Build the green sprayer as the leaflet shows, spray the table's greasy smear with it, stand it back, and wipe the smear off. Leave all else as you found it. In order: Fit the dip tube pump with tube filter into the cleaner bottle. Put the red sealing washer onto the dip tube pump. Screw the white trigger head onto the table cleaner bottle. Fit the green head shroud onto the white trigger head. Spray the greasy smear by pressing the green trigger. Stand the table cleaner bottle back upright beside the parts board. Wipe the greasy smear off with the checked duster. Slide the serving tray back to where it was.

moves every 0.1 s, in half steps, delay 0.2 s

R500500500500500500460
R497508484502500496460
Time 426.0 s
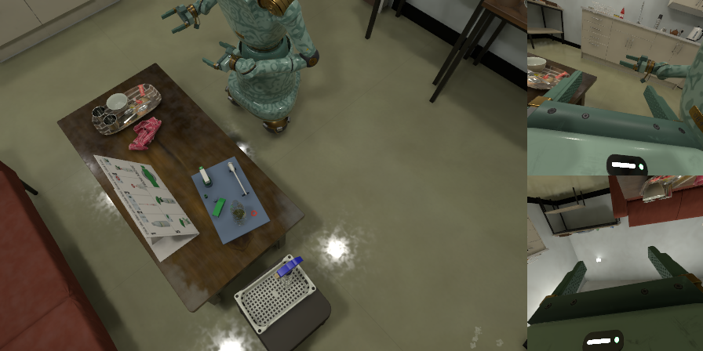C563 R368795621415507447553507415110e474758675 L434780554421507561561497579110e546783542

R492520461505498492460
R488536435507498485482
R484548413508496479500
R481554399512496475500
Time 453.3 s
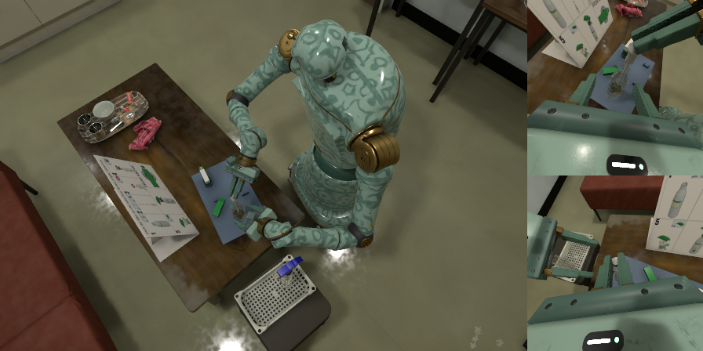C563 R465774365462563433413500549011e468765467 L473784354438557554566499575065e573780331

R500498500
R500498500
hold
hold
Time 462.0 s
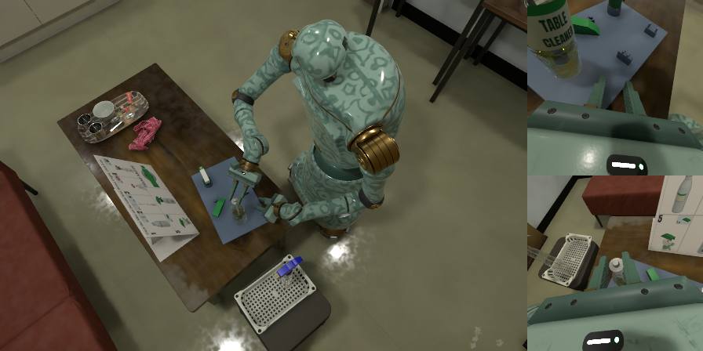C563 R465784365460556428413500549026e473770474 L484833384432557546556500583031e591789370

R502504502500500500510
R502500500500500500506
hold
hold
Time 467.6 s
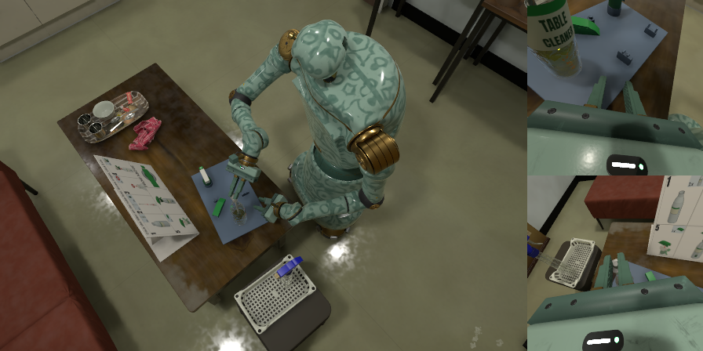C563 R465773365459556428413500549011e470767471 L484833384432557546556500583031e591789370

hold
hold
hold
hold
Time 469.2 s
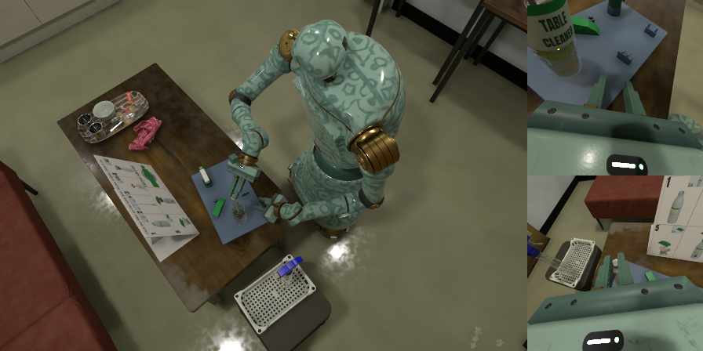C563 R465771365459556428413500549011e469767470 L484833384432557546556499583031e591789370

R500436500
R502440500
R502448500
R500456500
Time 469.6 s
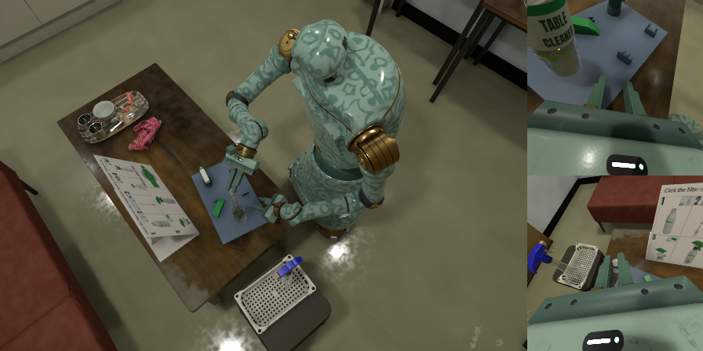C563 R465757365459556428413500549011e467763464 L484833384432557546556500583031e591789370

R500458500
R502460500
R500460500e496484480
R500462502
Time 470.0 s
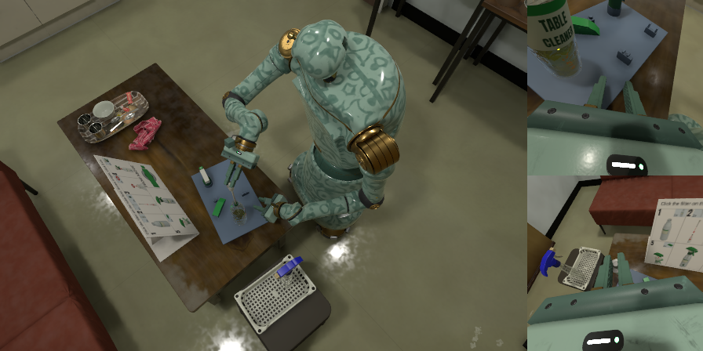C563 R465747365460556428413500549011e465758460 L484833384432557546556500583031e591789370

R499468514
R500476528
R502496550
R506518566
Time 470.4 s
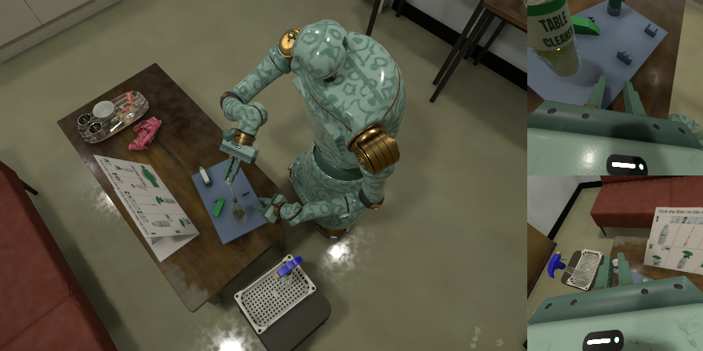C563 R465739366459556428413500549011e463754457 L484833384432557546556499583031e591789370

R517556559e518548565
R532590541e538566565
R541608529
R542612522
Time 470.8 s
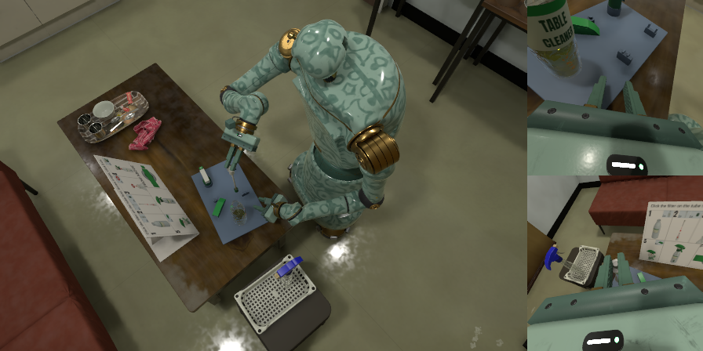C563 R466744378459556427413500549011e463759468 L484833384432557546556500583031e591789370

R536604517
R527592514
R519578510
R511564507
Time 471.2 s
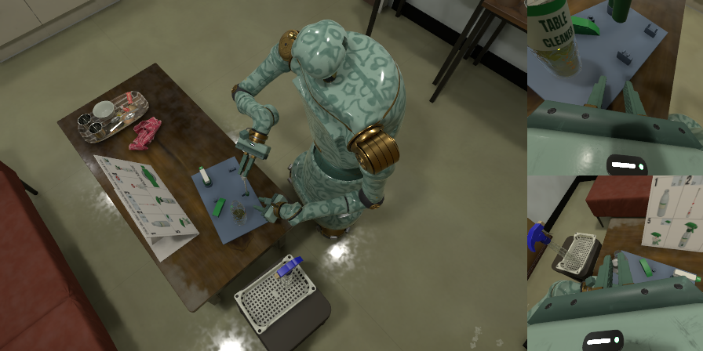C563 R474767383459556428413500549011e473771482 L484833384432557546556499583031e591789370

R506556503
R502544502
R502524502
hold
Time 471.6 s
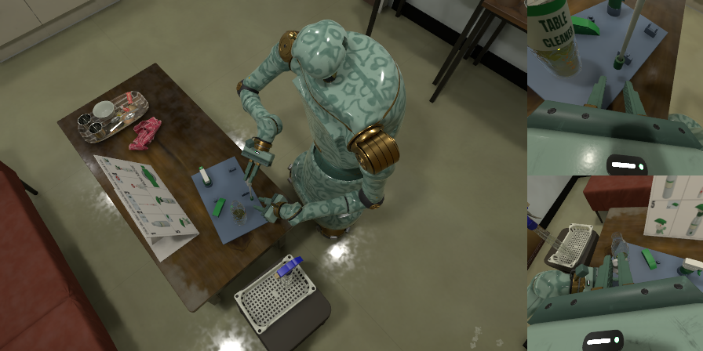C563 R477782385459556428413500549011e477774489 L484833384432557546556500583031e591789370

hold
hold
R498506500 L485502509
R498512500 L472506519
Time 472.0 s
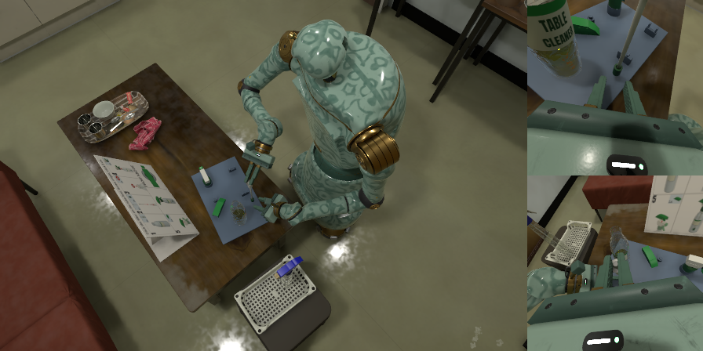C563 R477786385460556428413500549011e478774491 L484833384432557546556500583031e591789370

R498514502 L466508521
R498514502498500500500 L472508519
L483504510
R500502500
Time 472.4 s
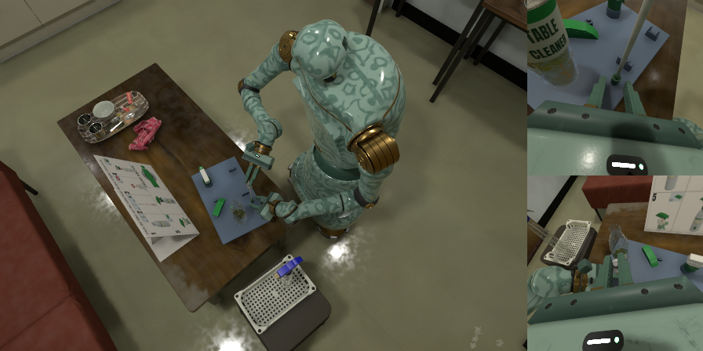C563 R477788385460556428413500549011e478774492 L478834387432557546556499583031e586790372

hold
L502498500500498500468
hold
L500498500500500500500
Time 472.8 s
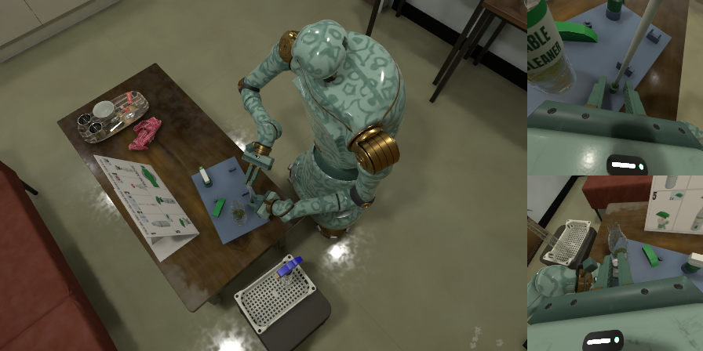C563 R477789385460555427413501549011e478774492 L476835389432557546556499583031e584790372

hold
hold
hold
hold
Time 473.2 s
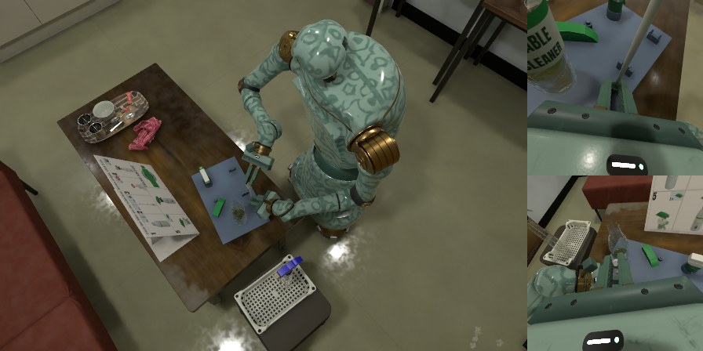C563 R477789385460555427413500549011e478774492 L476835388432557546555499583014e584790373

R500496500
R500494500
R500492500
R502492502
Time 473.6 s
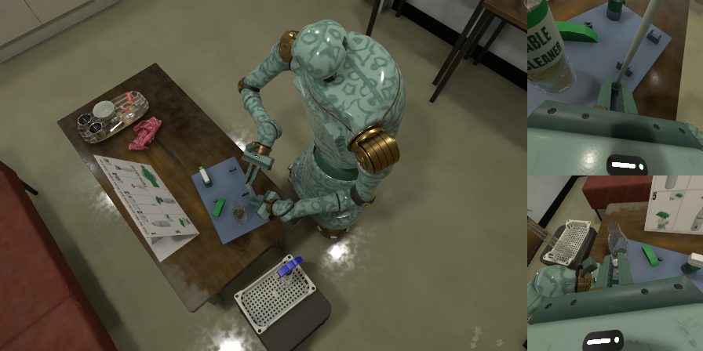C563 R477789385460555427413501549011e478774492 L476835388432557546555499583014e584790373

R502492500
R500490500
R500490500
R500490502
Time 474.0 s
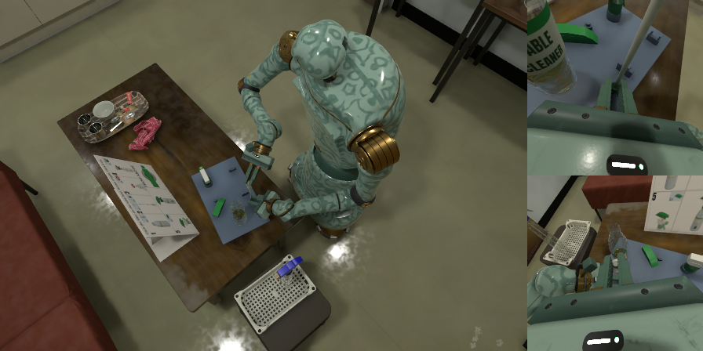C563 R477788385460556427413500549011e478774492 L476834388432557546555500583014e584790372

R502488502
R502488500
R500486500
R500486500498500500500
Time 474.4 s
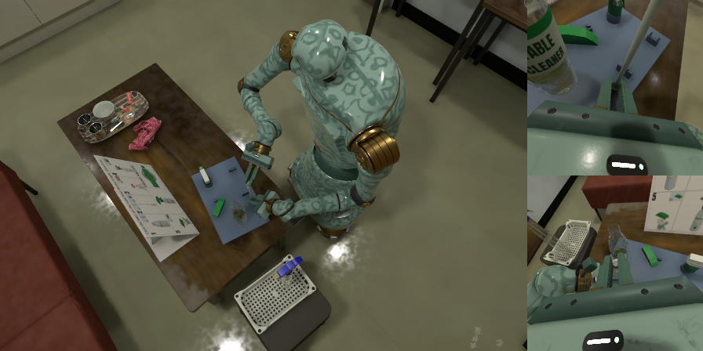C563 R477788385460556428413500549011e478774492 L476834388431556546555500583014e584790372

R502486502
R502512504502500500500 L496488500500500504500
hold
R502506500
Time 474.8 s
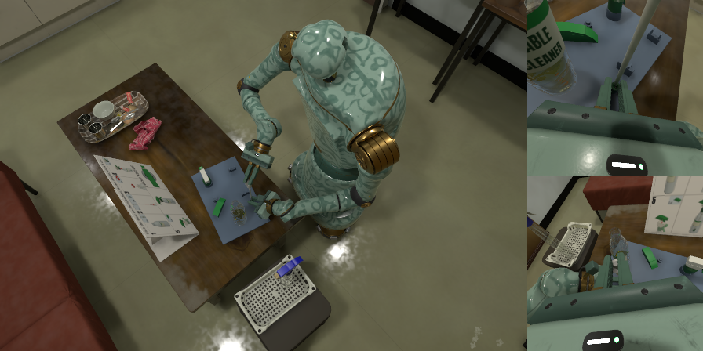C563 R477785385460555427413501549011e477774491 L476835388432557546555499583014e584790373

hold
hold
hold
R500498502
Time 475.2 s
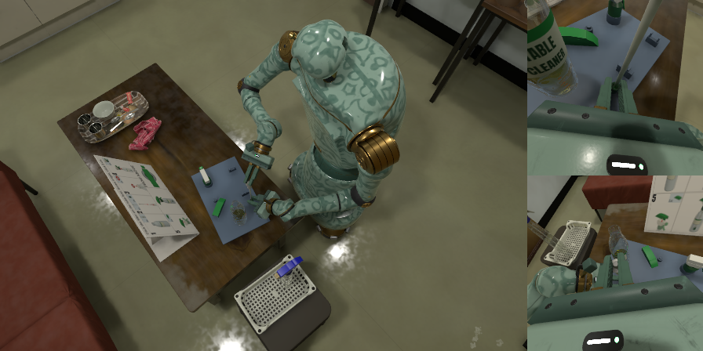C563 R477787385460556428413500549011e478774492 L476833388431556546555500583014e584790372

R500494502 L500500502
R500490500 L500502502
R502488500 L500504500
R502486500
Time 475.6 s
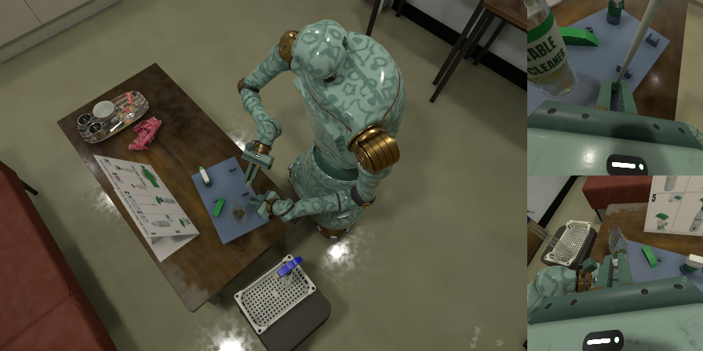C563 R477787385460556428413500549011e477774492 L476833388431556546555500583014e584790372

R500486500498500500500 L502502500
R500488500 L502502500
R502488500 L500504500
R502490500
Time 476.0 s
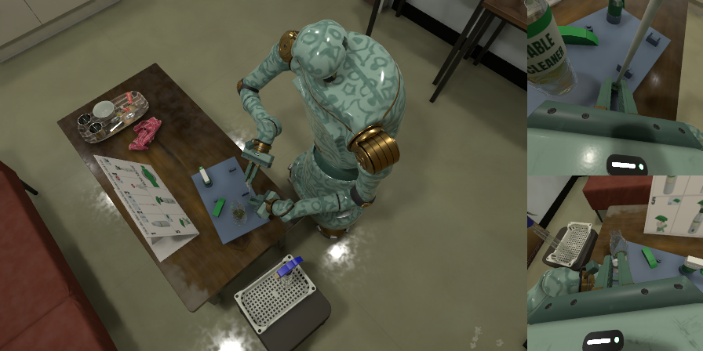C563 R477784385460556427413501549011e477774491 L476834388431556546555500583014e584790372

R500494500
hold
hold
hold
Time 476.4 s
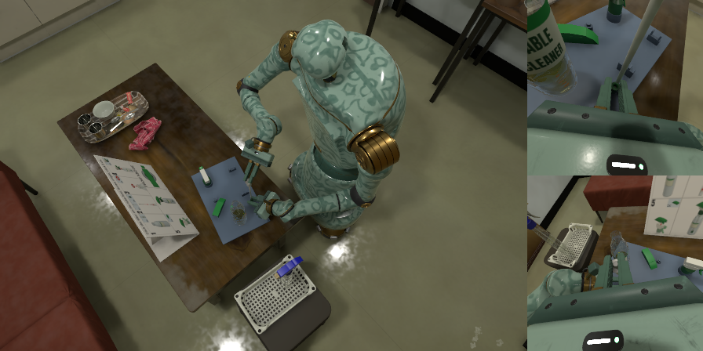C563 R477782385460556427413501549011e477774490 L476835388431556546555500583014e584790372

hold
L502502500
hold
L500502500
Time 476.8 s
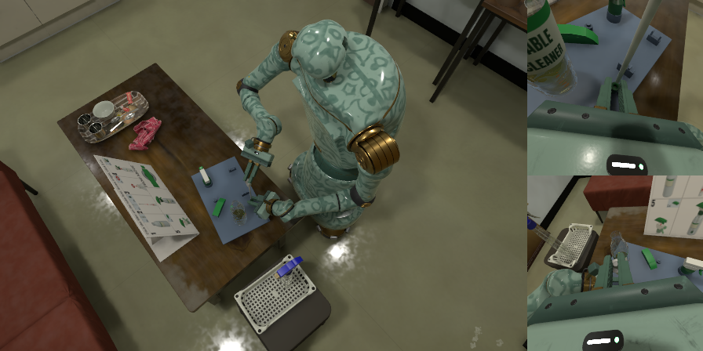C563 R477782385460555427413501549011e477773490 L476835388431556546555500583014e584790372

L500502500
L500502502
hold
L500502500
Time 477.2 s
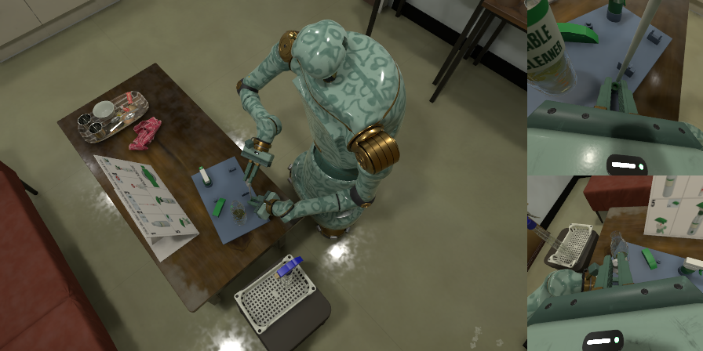C563 R477782385460555427413501549011e477773490 L476835388431556546555500583014e584790372

hold
L500500500
hold
hold
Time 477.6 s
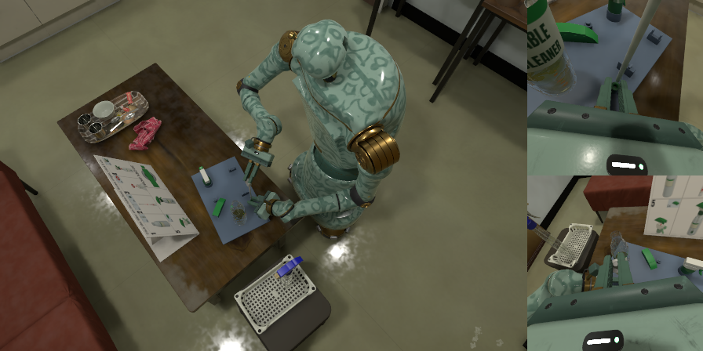C563 R477782385460555427413501549011e477773490 L476835389431556546555500583014e584790372

hold
hold
hold
hold
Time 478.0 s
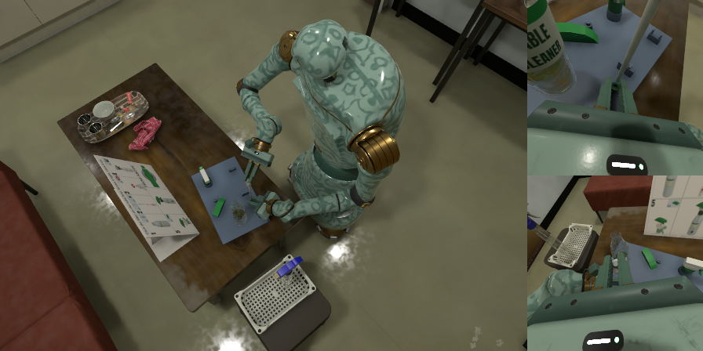C563 R477782385460555427413501549011e477773490 L476835389431556546555500583014e584790372

hold
hold
hold
R487484509 L502500500500500500517
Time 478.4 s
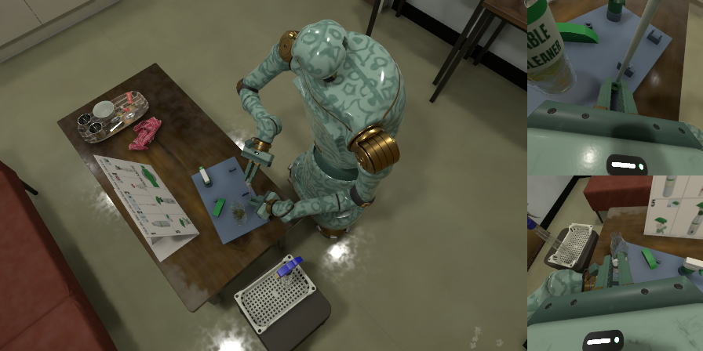C563 R477782385460555427413501549011e477773490 L476835388431556546555500583014e584790372

R472468521
R458454530
R451446534 L502496498
R451448534 L515494491
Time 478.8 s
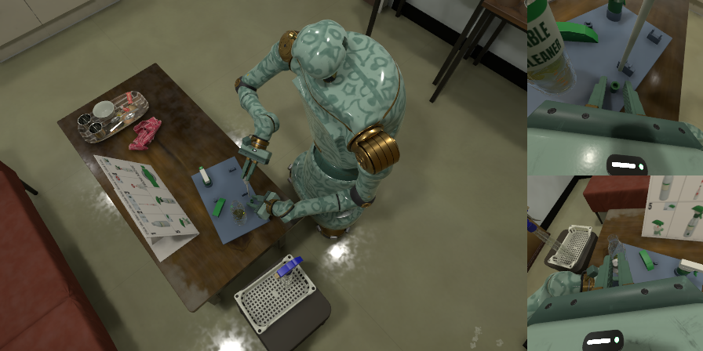C563 R474779387460555427413501549011e474771492 L476836388431556546555500583030e584790372

R456454528 L530490481
R468462521 L536482479
R477474516 L537472483
R487486509 L538454493
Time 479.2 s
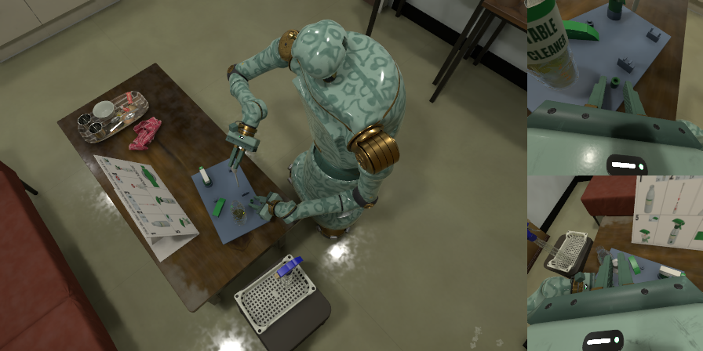C563 R463768394460555427413501549011e467762500 L479835386431556546555500583031e587790371

L540432500
L545414504e548488498
L547404506e546486498
L541412506e538486495
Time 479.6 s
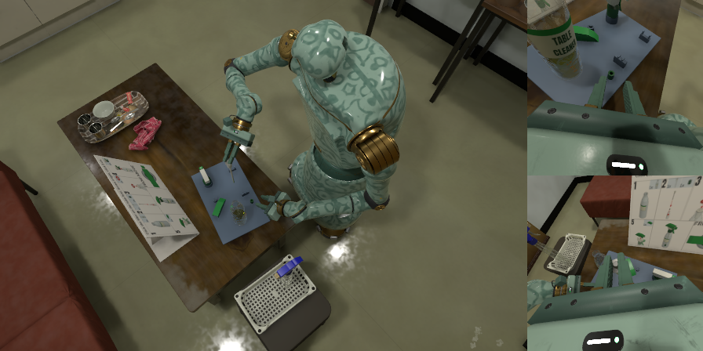C563 R460765396460556427413501549011e465758502 L488824384431556546555500583031e597788368

L535426507
L527444506
L520460504
L510478501
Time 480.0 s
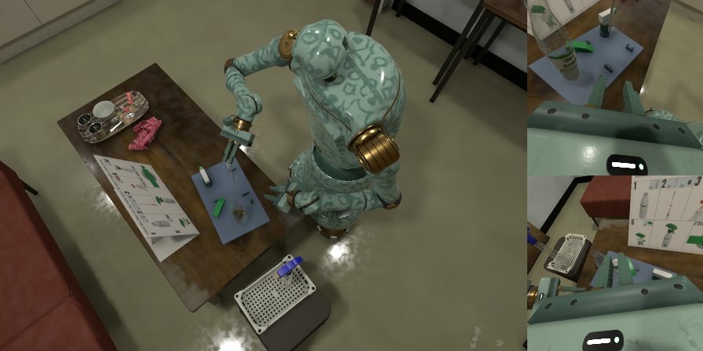C563 R460765396460555427413501549011e465758502 L497806385431556545555500583031e606785367

hold
hold
hold
B499500501
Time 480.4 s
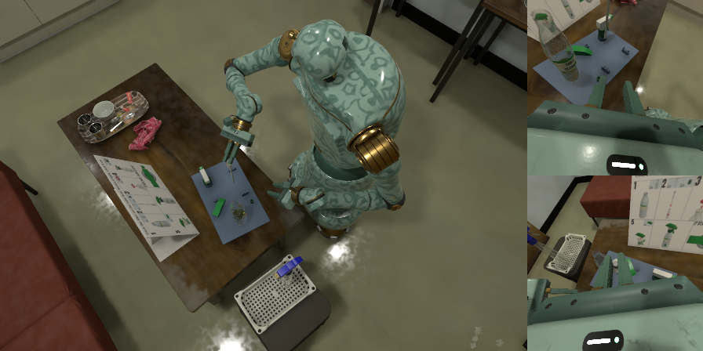C563 R460765396460556427413501549011e465758502 L499800385431556546555500583031e608784366

B492497505
L502498502 B479491513
L504496504500500500500 B466484521
B457479528
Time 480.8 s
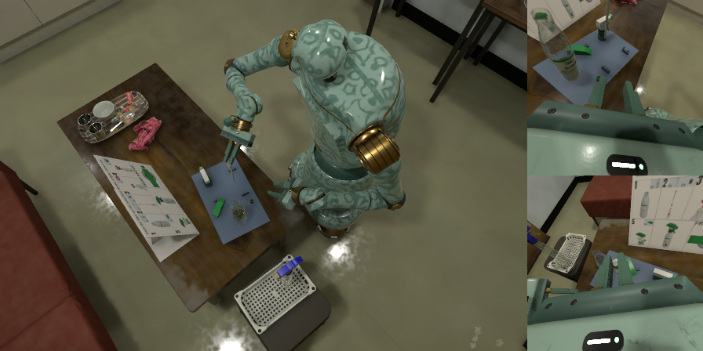C563 R461765396460556427412501548011e466758502 L500801386431556545555500584031e609784367

R502498504 B453478530
B453478530
B458481527
B468486520
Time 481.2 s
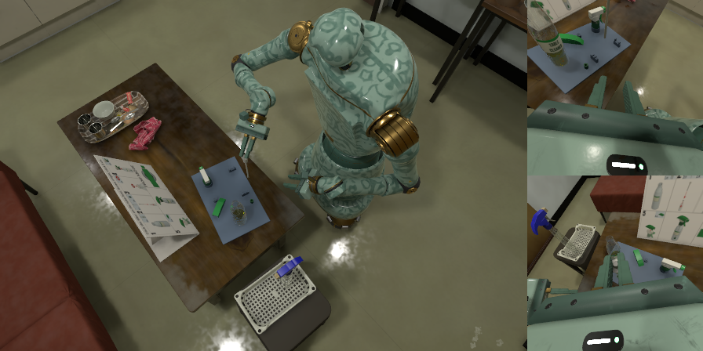C563 R477765402466556424409501541011e473758508 L517800395428556540548500588031e627784385

B482492511
B494497505
B498499506
B497498512
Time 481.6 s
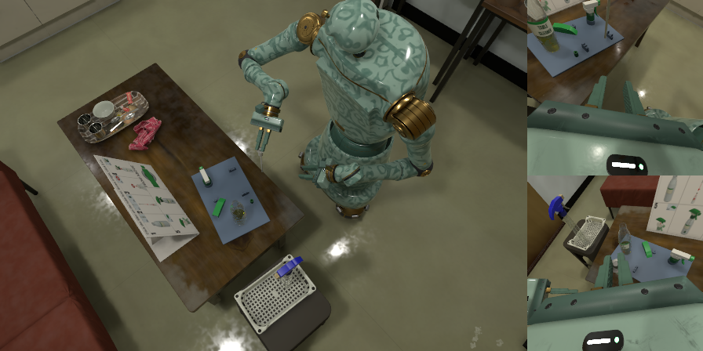C563 R490764408470555422407501536011e479758513 L530800403425556535543500590031e640784399

B496497518
B495496524
B493495530
B492494537
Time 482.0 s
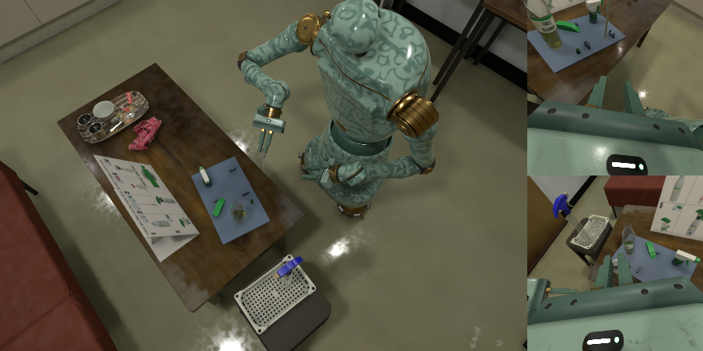C563 R492765405473555421405501532011e478758511 L533800402424556533539500592031e643784402

B491494543
B489493548
B488491552
B487490558
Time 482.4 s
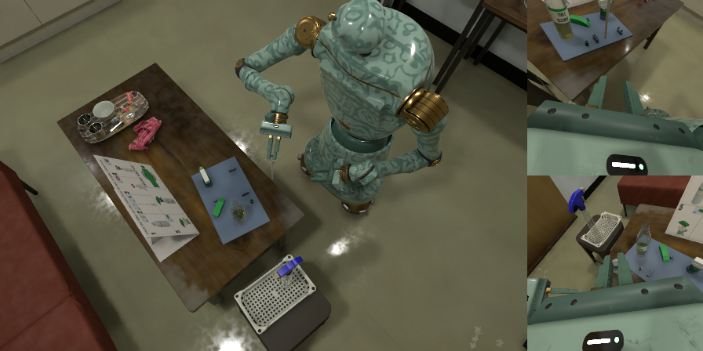C563 R502765397482555419402501522011e476758500 L542800398421556524529500596031e652784411

B485489563
B484489566
B484488570
B484487573
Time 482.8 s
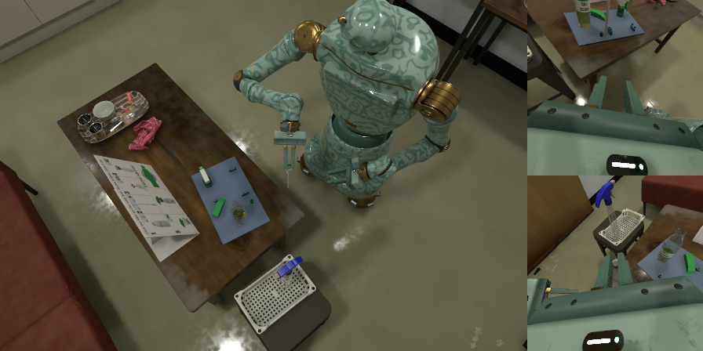C563 R518765387497556417400501505011e475758484 L558800395418556510512500599031e664784427

B483487577
B482487579
B481486581
B481486582
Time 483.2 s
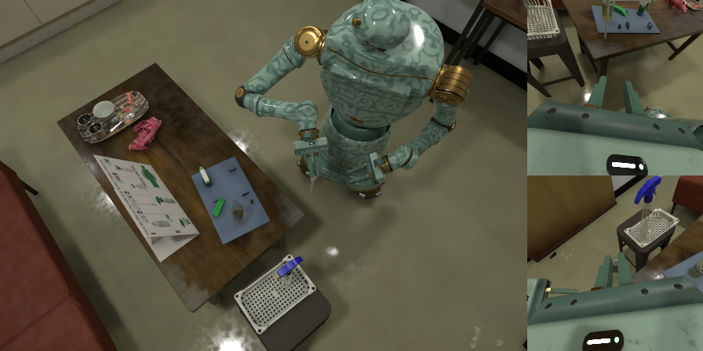C563 R541765379515556418402501482011e478758464 L579800396418556492490500599031e674784450

B481486584
B481485585
B481485584
B481486583
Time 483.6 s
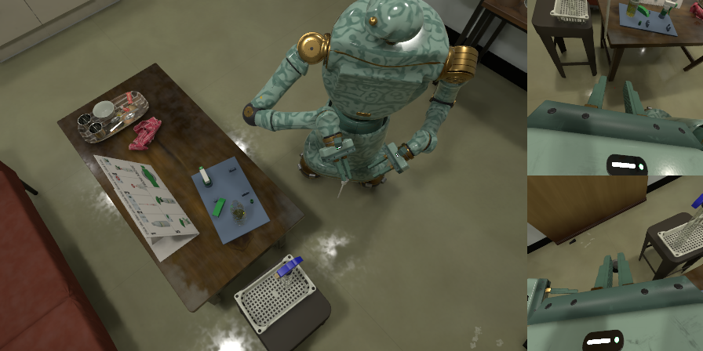C563 R569765376535556425409501458011e486758442 L601800402422556471465500594031e680784478

B482486582
B482486581
B482486579
B482487577
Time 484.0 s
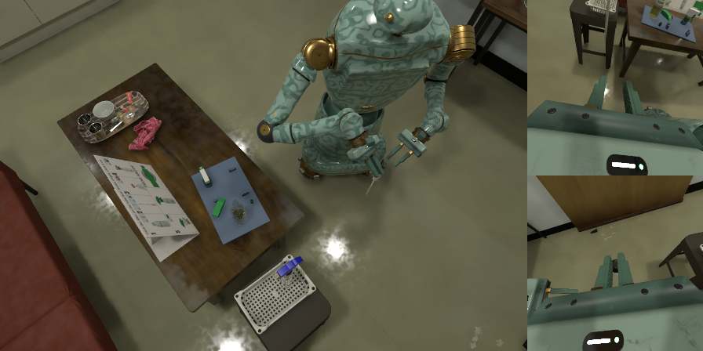C563 R598765380553556436423501436011e500758423 L622800413432556452442500582031e679784507

B483487575
B484488571
B485489567
B485489563
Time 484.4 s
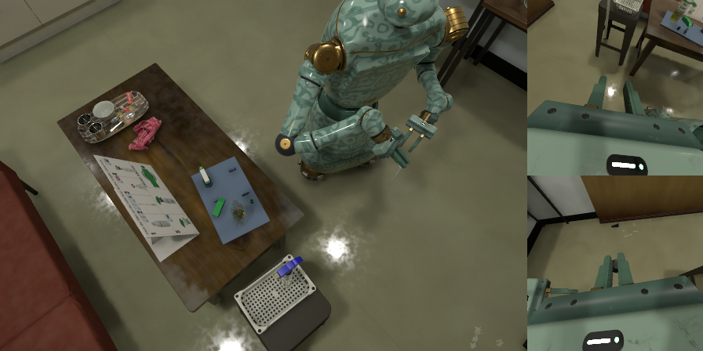C563 R622765391567556450440501420011e517758409 L637800428445556438425500566031e671784533

B486490559
B488491554
B489492549
B490493544
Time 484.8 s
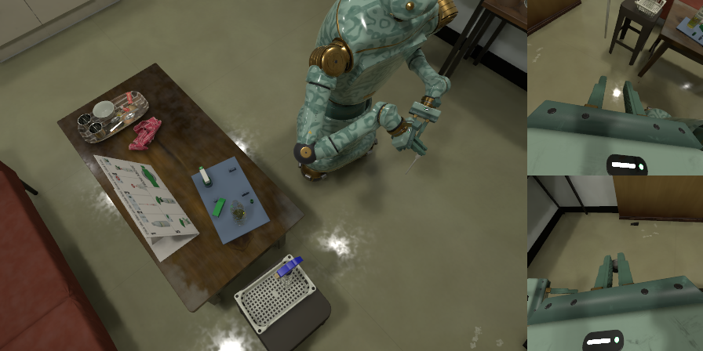C563 R639765403575555464457501410011e533758401 L647800443459556428413500550031e660784552

B491494538
B492495532
B494496526
B496496520
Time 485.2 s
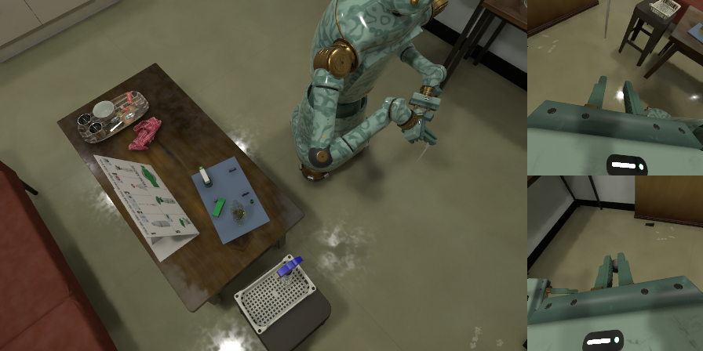C563 R650765414579556475469501405011e545758397 L653800454469556423407500538031e650784564

R500500500 B497497513
B498499507
hold
hold
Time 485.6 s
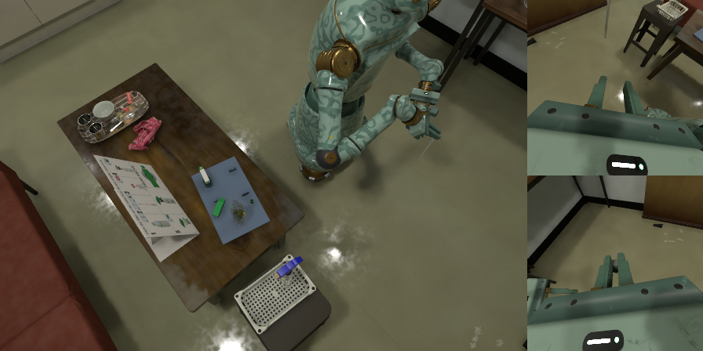C563 R654765419581556480476501403011e551758396 L654800460474556421405500532031e645784569

hold
hold
hold
R500506500 L500506500
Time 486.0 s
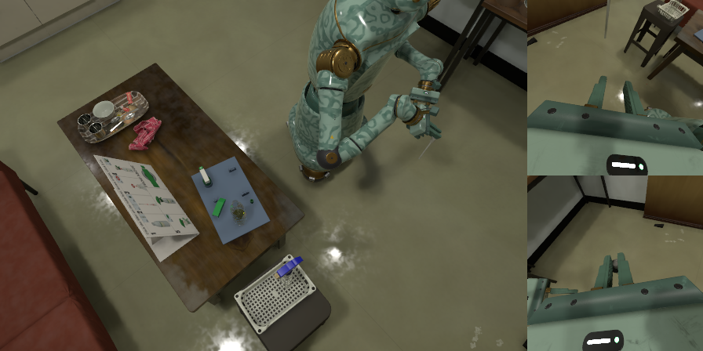C563 R655765419581556481476501403011e551758396 L654800460474556421405500531031e644784570

R500522500e504522498 L500520500e500516500
R500536500e509544491 L498536502e500532500
R502544498e511556489 L500544500502500502500e500540500
R500536500500500500500e511550491 L500536500500500500500e502534500
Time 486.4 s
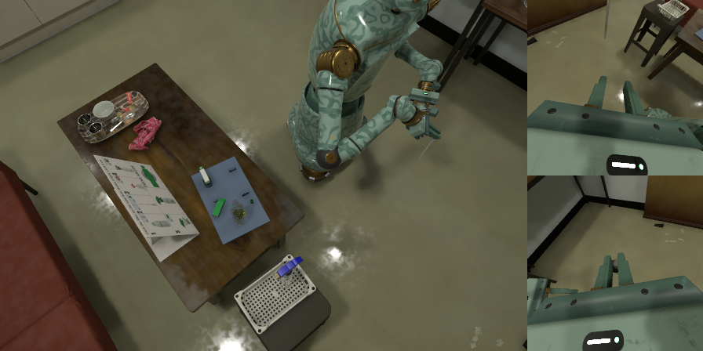C563 R655767420581556481476501403011e551760396 L654802460474556421405500531031e644785570

R498522502e510538495 L500524500e500524502
R498506502e506518497
L500500500
hold
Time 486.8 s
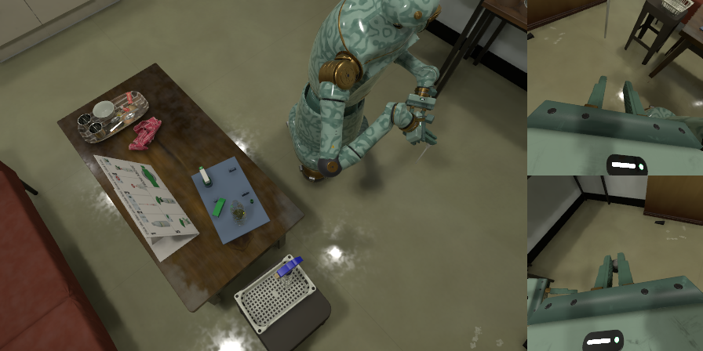C563 R655775419581556481476501403011e553771394 L654811460474556422405499531031e644793570

hold
hold
hold
R500500500500502500500
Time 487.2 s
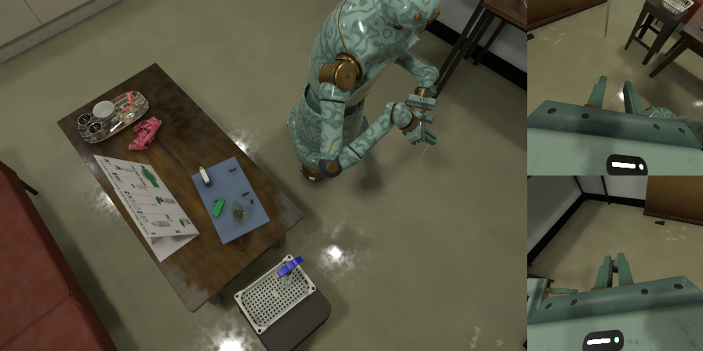C563 R655775419581556481476501403011e553771394 L654811460474556422405500531031e644793570

R502504498500504500500
R505512493500510502500
R507518487503516506500
R509524483503522508500
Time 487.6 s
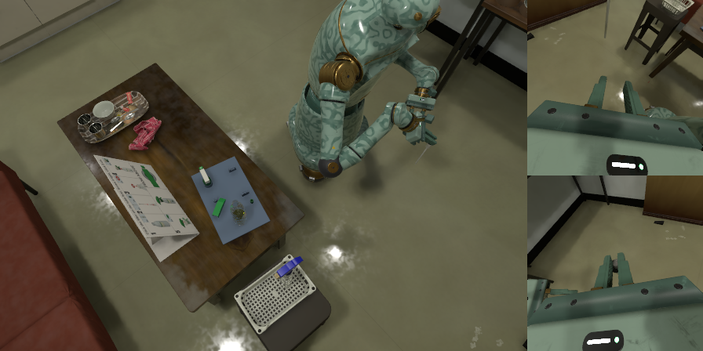C563 R655776419580556479475501403011e554772394 L654811460474556422405500531031e644793570

R510530479505528508500
R512540473507536509500e540526525
R509552465509546511500e547530532
R504566459511558513500e550538546
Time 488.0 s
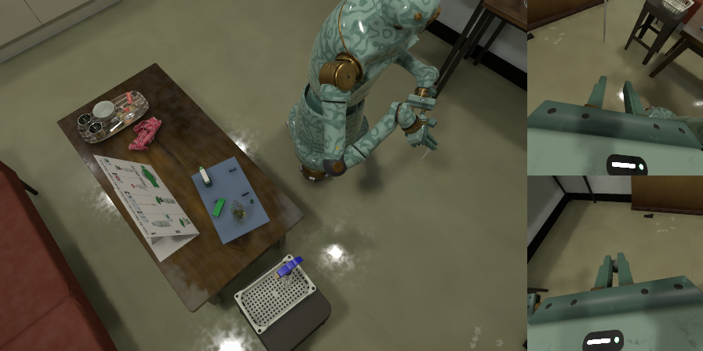C563 R657781415573560469460502409011e560776398 L654811460474556422405500531031e644793570

R498580454515568515500e549542560
R490588453517576513500e546544570
R480594454519580508500e539544575
R468604457521586506500e533538573
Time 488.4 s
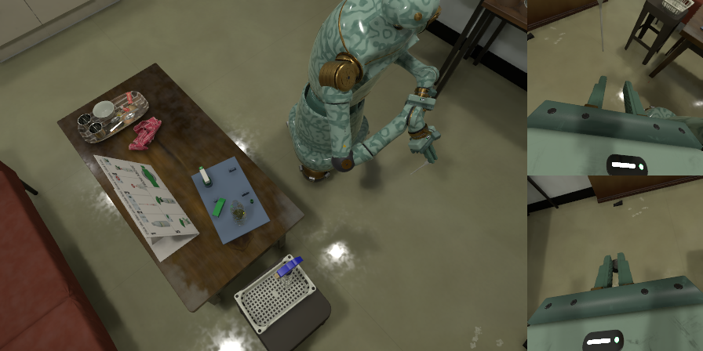C563 R658795406549570449426504433011e570784407 L654811460474556422405500531031e644793570

R454614462522592504500e528530570
R439628467526598498500
R419646475527608492500
R389678490529628483500
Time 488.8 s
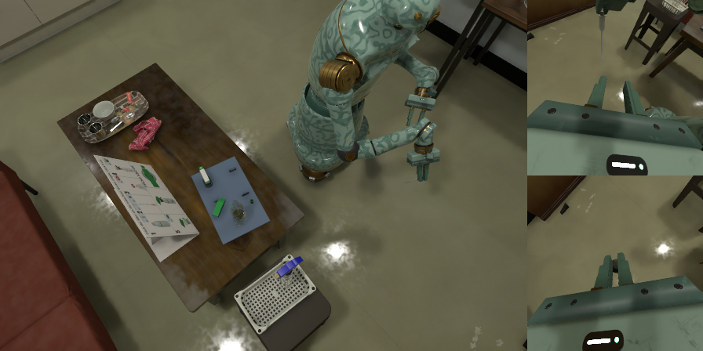C563 R652818396509581443400506493011e577792423 L654811460474556422405500531031e644793570

R355704513526640474500
R338698534519630470500
R340668548511610471500
R345640560504594474500e390516556
